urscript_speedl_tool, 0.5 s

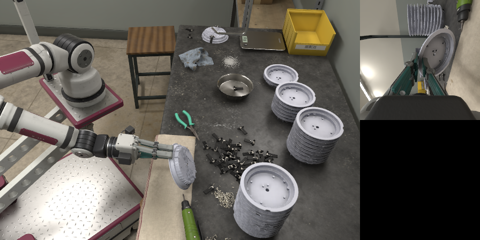R -39 719 553, 99 7 -9, -7 100 1, 8. Camera 855, 0 72 69, 100 0 0

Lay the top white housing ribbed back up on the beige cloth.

speedl(in_tool([0.001, 0.012, -0.007, 0.00, 0.00, 0.00]), a=5)
rq_move(255)
